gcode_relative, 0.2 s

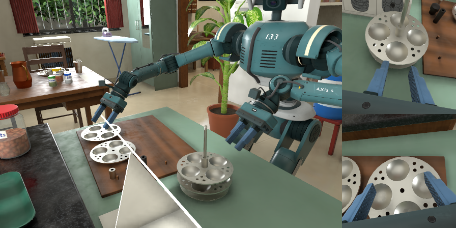R 712 -245 863, 70 14 -70, 19 -98 0, 83. L 459 233 907, 71 -11 -70, -15 -99 0, 35. Base. Camera 953 691 1270, -48 -79 -38, -85 53 -3

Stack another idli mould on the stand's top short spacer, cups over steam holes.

T1 G91 G1 X-0.2 Y0.2 Z-9.3
